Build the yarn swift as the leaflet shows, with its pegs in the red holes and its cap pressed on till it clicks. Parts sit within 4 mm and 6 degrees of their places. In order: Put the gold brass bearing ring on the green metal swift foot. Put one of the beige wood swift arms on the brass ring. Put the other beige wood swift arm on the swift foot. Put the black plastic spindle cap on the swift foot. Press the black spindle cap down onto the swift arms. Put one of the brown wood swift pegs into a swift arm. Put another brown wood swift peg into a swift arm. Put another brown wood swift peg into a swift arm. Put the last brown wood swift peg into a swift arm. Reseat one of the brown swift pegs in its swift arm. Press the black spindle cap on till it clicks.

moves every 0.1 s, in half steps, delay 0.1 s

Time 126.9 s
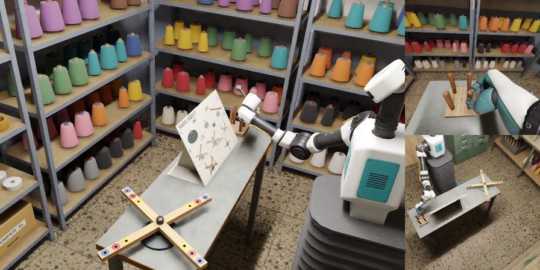C531 R567727682462584538570500571003t515534624i516559625m506545563r490541557l478542551e625716596

R501454497t504530486
R502444496500498500500t504531486i506470485r500500499
R502424496499490498500t504530486
R502408496499482498500
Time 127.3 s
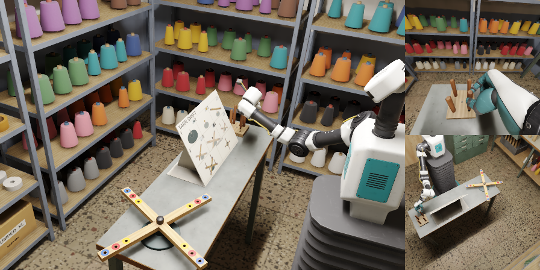C531 R567717681461584538569500572002t515535623i516558625m506545563r490543556l478542551e624713598

R502394496499476498500
R503394493498474497500
R503392493498474497500
R501396494496474498500
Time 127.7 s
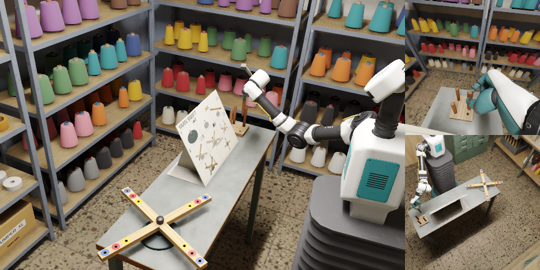C531 R567696681457586529556499583002t516535623i516559625m506545563r490543556l478542551e622706603

R502394496497472499500
R502394496499472498500
R503394493498474497500
R503394493498474497500
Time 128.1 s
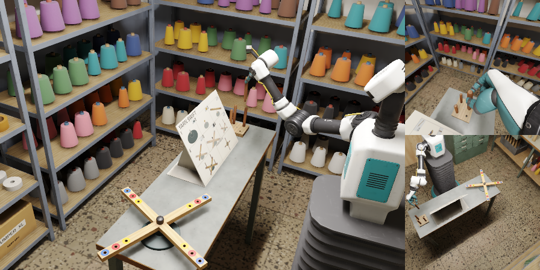C531 R567675680454587519538500592002t516535623i516559625m506545563r490543556l478542551e619694608

R501398494499474498500
R501406494499476498500
R501426494499482498500
R501446494500488500500
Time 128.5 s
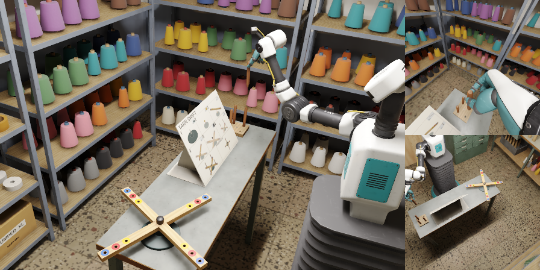C531 R567654679453588509521501598002t516535623i516559625m506545563r490543556l478542551e613678610

R502472496500494500500
hold
hold
hold
B500502505
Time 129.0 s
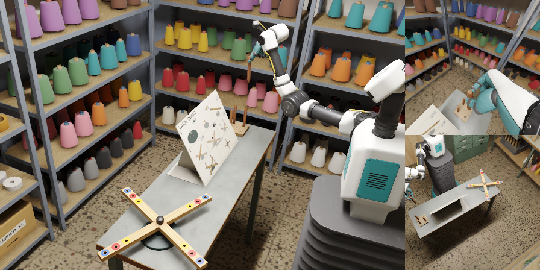C531 R567650679453588506517502599002t516535623i516559625m506545563r490543556l478542551e611672611

B501506514
B502510525
R496494491 B502514535
B502518545
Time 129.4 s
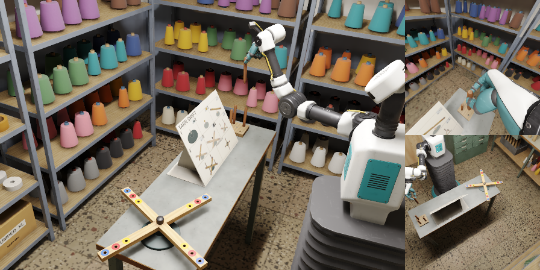C531 R560650674453588505513502599002t516535623i516559625m506545563r490543556l478542551e606672607

B502522552
B503525560
B503527566
B503528570
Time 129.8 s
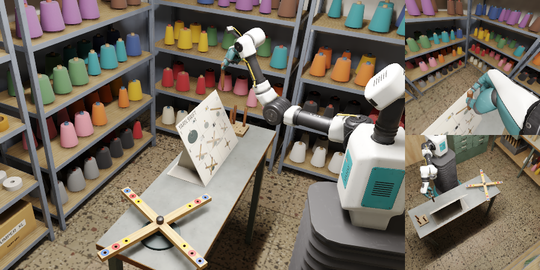C531 R529650648453588497497502600002t516535623i516559625m506545563r490543556l478542551e586672589

B503530575
B503532578
B502532579
B502532577
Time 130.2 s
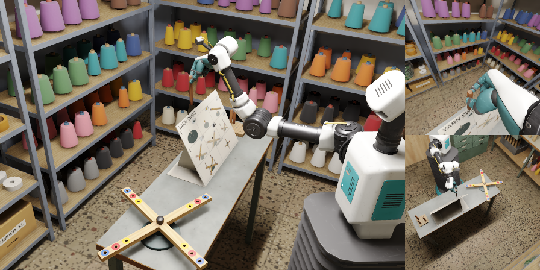C531 R494650604455588486474502597002t516535623i516559625m506545563r490543556l478542551e563672560

B503532577
B503530574
B502528570
B502525564
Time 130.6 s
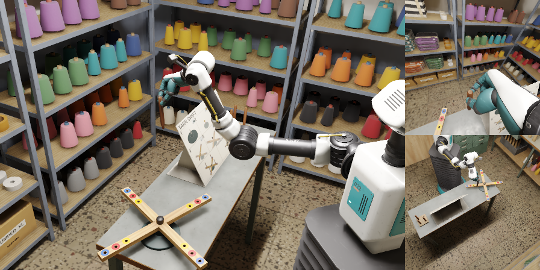C531 R470650551459588477453501588002t516535623i516559625m506545563r490543556l478542551e547672524

B503523557
B503520550
B502516540
B501513531
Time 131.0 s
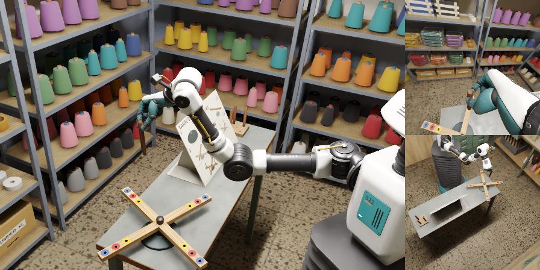C531 R460650508464588470438501578002t516535623i516559625m506545563r490543556l478542551e541672496

B501509521
B501505512
hold
hold
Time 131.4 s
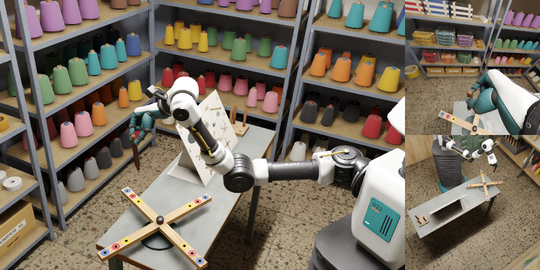C531 R459650490466588467432501574002t516535623i516559625m506545563r490543556l478542551e540672484

hold
hold
hold
hold
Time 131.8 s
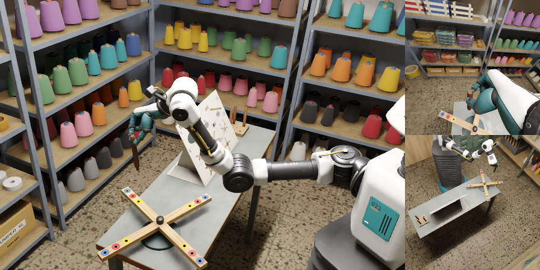C531 R458650491466588467432502574002t516535623i516559625m506545563r490543556l478542551e540672484

hold
hold
hold
R502512494
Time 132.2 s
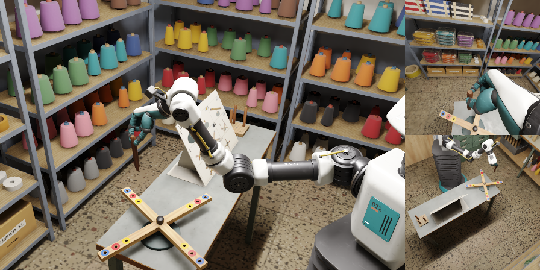C531 R459650490466588467432501574002t516535623i516559625m506545563r490543556l478542551e540672484

R499530485
R493554477500498500500
R489572469
R486588466500498500500
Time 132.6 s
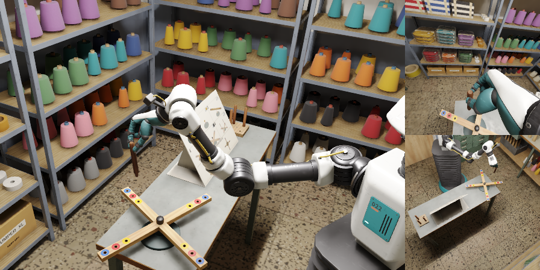C531 R457656488466588467432501573002t516535623i516559625m506545563r490543556l478542551e541677484

R487590464500498500500
R487592464500496500500
R487594462
R487594462
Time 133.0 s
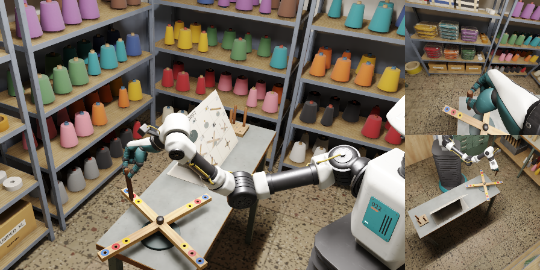C531 R454677480467588466430502572002t516535623i516559625m506545563r490543556l478542551e544691485

R487594464500498500500
R486590466
R487584468500498500500
R491566472
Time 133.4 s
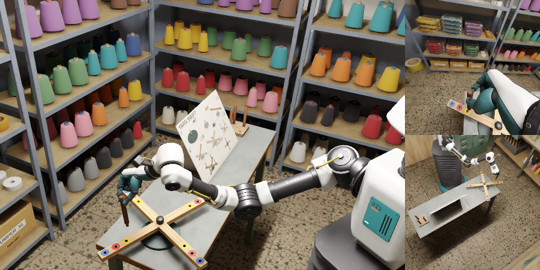C531 R450697473468588466429502571002t516535623i516559625m506545563r490543556l478542551e549701483

R496544482
R499520489
hold
hold
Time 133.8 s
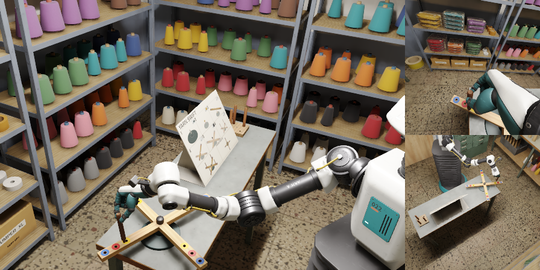C531 R448709468468588466429502570002t516535623i516559625m506545563r490543556l478542551e552705480

hold
hold
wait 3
R492500497501500503500
R479506493503502503500
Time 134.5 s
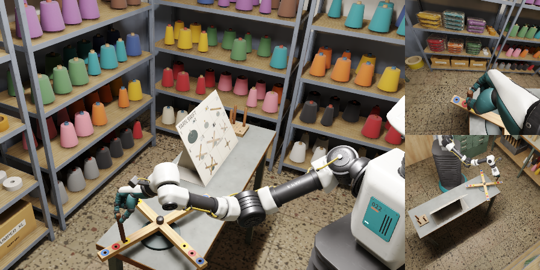C531 R448709468468588466429502570002t516535623i516559625m506545563r490543556l478542551e552705480

R474510489503502503500
R476508490503502503500
R487502494501502503500
R497496497
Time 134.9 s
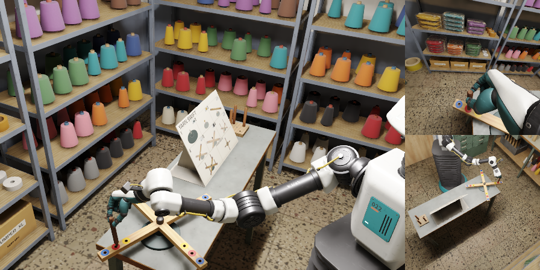C531 R442711467466588468430499571002t516535623i516559625m506545563r490543556l478542551e550702477

hold
Rt505529487i506470484
hold
hold
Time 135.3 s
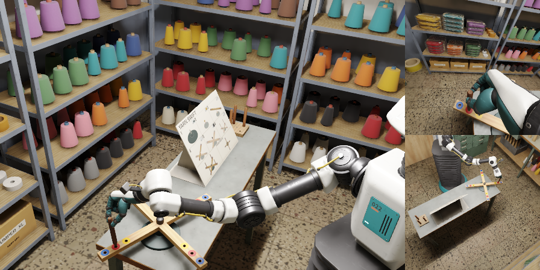C531 R442711467465588468430499572002t516535623i516559625m506545563r490543556l478542551e550701476

hold
hold
R502496501
R501498503
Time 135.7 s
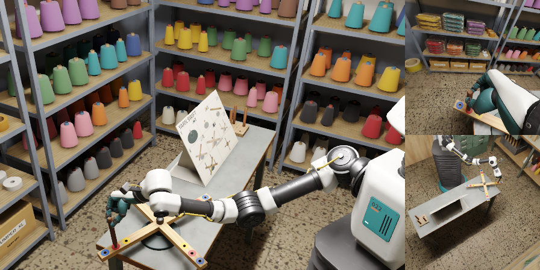C531 R442711467465588468430499572002t517535624i516558625m506545563r490543556l478542551e550701476

R501498503
R502502501
R502504501
R504504499
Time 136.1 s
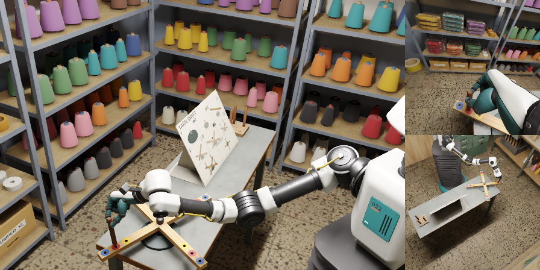C531 R441712467465588468430499572002t517535624i516558625m506545563r490543556l478542551e550701476

R504504499
R504506499
R504508499
R503508499t502530486i506470484
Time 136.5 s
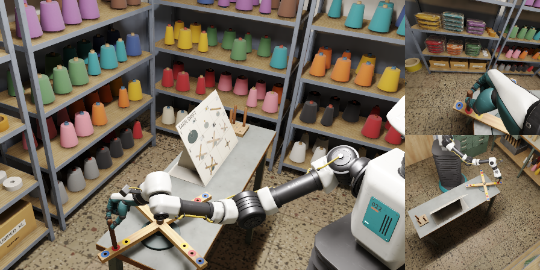C531 R442714467465588468430499572002t517534624i516558625m506545563r490543556l478542551e551702476

R503508499
R503510499
hold
hold
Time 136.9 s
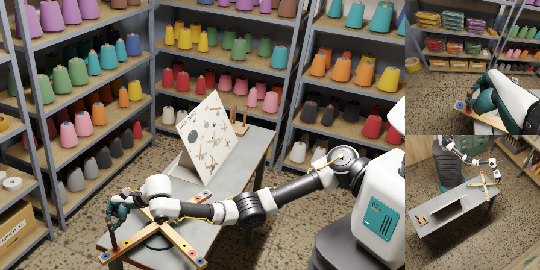C531 R441717467465588468430499572002t517535624i516558625m506545563r490543556l478542551e551703476

R504498499
hold
R504496499
R504488499
R504482499
R503470499
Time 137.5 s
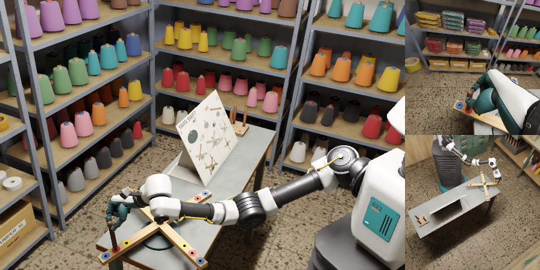C531 R442716467466588468430499572002t517535624i516558625m506545563r490543556l478542551e551703477

R504466501500502500500
R511468504
R521474505
R529482508
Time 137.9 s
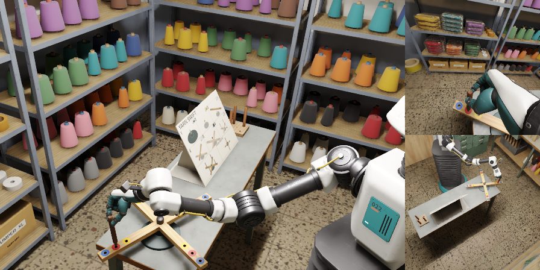C531 R443710467465588468431499572002t517535624i516558625m506545563r490543556l478542551e550701476

R531488508
R521492505
hold
hold
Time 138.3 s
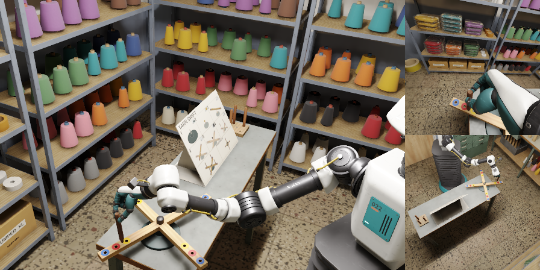C531 R447709469465588468431499572002t517535624i516558625m506545563r490543556l478542551e552705479

R503496499
hold
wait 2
Rt501530487
hold
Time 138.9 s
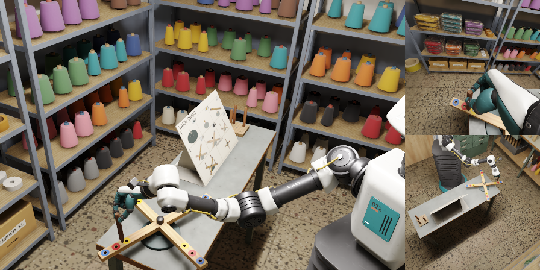C531 R447709469465588468431499572002t517535624i516558625m506545563r490543556l478542551e552705479

hold
R493500496502496501500
R484506490502494501500
R480510489501492503500
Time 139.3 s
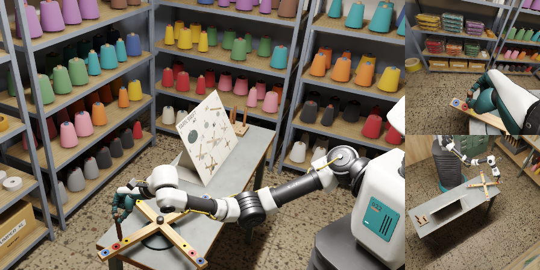C531 R446709468466589468430498571002t514534624i516558625m506545563r490543556l478542551e552704479

R482508490503492503500
R489504494t505530486
hold
hold
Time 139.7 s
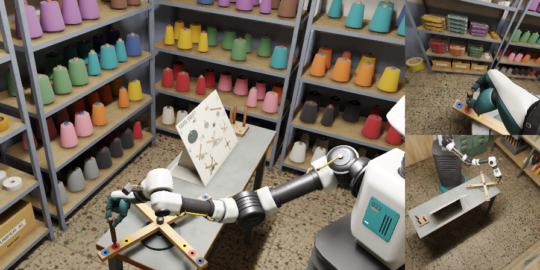C531 R442712467466589468427497568002t514534624i516558625m506545563r490543556l478542551e551702477

hold
hold
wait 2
R502494501497498497500
R502494501494496494500
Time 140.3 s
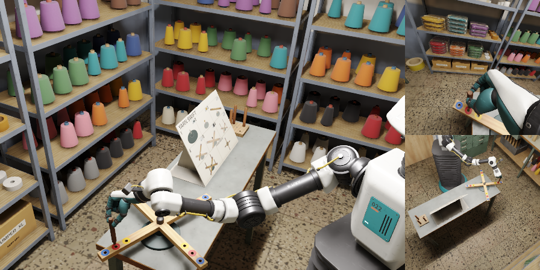C531 R442712467466589468427497568002t515534624i516558625m506545563r490543556l478542551e551702477

R499494502492494493500
R500496500494494494500
R502494501495496496500
hold
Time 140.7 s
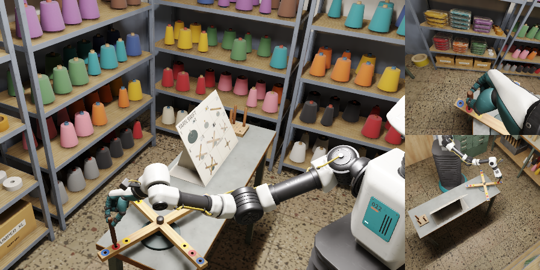C531 R442711467472588462424504565002t515534624i516558625m506545563r490543556l478542551e549700478

hold
hold
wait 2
Rt506530486
hold
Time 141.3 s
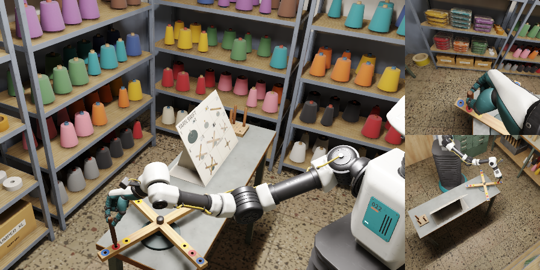C531 R442711467472588462424504565002t515534624i516558625m506545563r490543556l478542551e549699479

hold
R500498500
R498500499
R500500500
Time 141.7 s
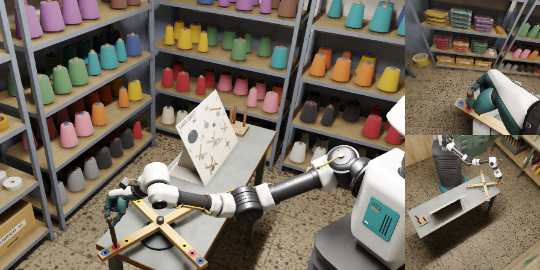C531 R441712467472588462424504565002t516534624i516558625m506545563r490543556l478542551e549699479

R503500499
R504502499
R504504499
R503506499
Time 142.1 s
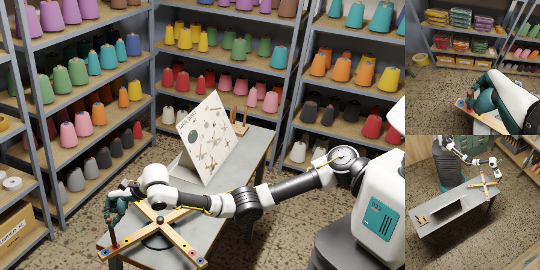C531 R441713467472588462424504565002t516534624i516558625m506545563r490543556l478542551e549699479

R503508499
R504508499
R504508501
R504508501
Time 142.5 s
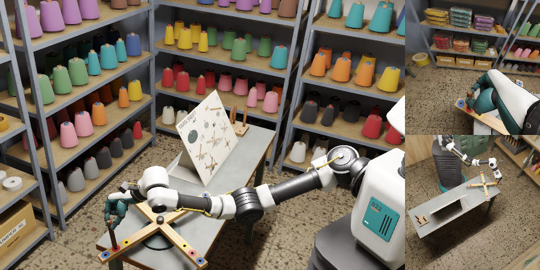C531 R441715467472588462424504565002t516534624i516558625m506545563r490543556l478542551e549700479

R504510499
R503504499
hold
hold
R504500499501502498500
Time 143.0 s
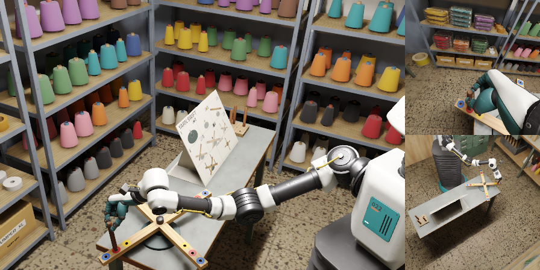C531 R441717467472588462424504565002t517534624i516558625m506545563r490543556l478542551e550701479

R504504499503504499500
R505508497502506501500
R503510497502506501500
R505510497502506501500
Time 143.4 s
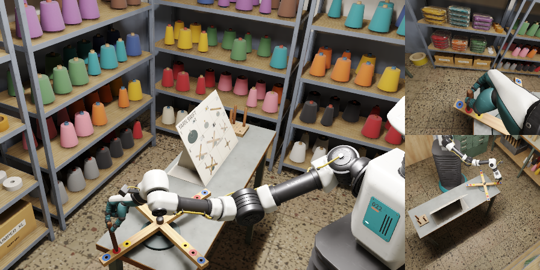C531 R441718467471588464426503567002t519535624i516558625m506545563r490543556l478542551e550701478

R505514497502506501500t500530486
R505516497503506499500
R506518496501508498500
R506520496503508499500t496529487
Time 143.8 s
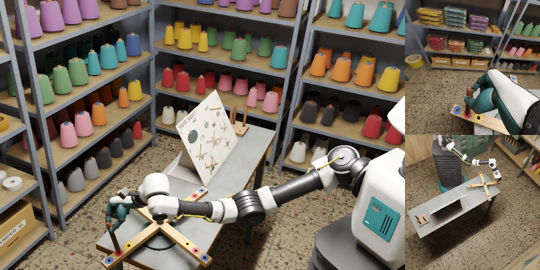C531 R441719467469589466429502570001t521535623i516558625m506545563r490543556l478542551e550702477

R506520496503506499500
R505512497502506501500
R507510498502506501500t493528487i506469484
R507512498503506499500
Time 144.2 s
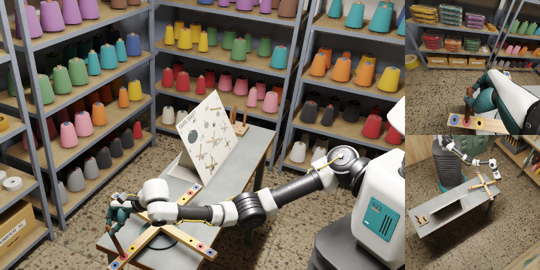C531 R441722467467589468433502574001t523536623i516559625m506545563r490543556l478542551e551703475

R505510497
R503508497t491527488i506468483
R504506499
R504506499
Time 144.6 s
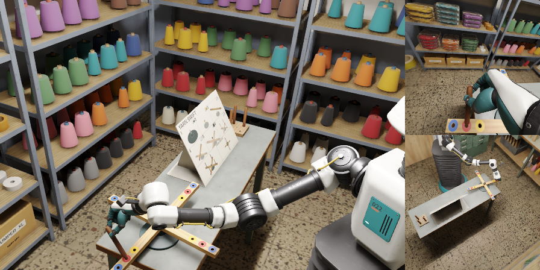C531 R442724467467589469435502576001t523537623i516560625m506545563r490543556l478542551e551703475

Rt490526488
R504506499
R504506499502500501500t489526488i507467482
R504506499
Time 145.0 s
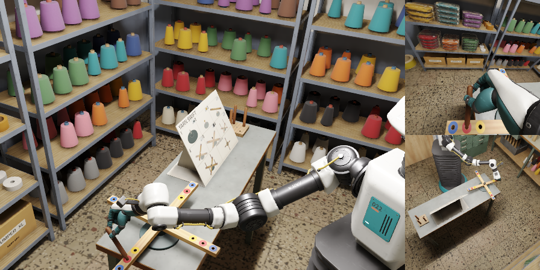C531 R442724467467589469435502576001t523537623i516560625m506545563r490543556l478542551e551703475

R504504499t487526488
hold
hold
hold
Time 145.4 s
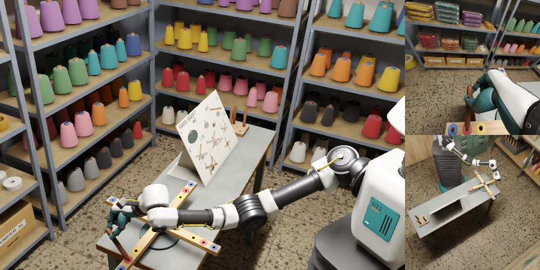C531 R442725467467589469435502576001t523537623i516560625m506545563r490543556l478542551e552704475

R503496499500500500500t486526487i507466481
hold
Rt485526488i507465481
R504498501
Rt491524489i506468483
